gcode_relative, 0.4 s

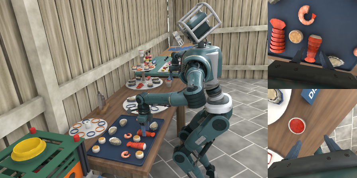R 276 -377 869, 1 2 -100, -70 -71 -2, 78. L 294 447 813, 1 -1 -100, 2 -100 1, 53. Base. Camera -68 1366 1446, 38 -86 -35, -92 -37 -10

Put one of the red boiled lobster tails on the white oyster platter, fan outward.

T2 G91 G1 X0.0 Y-0.4 Z-8.2
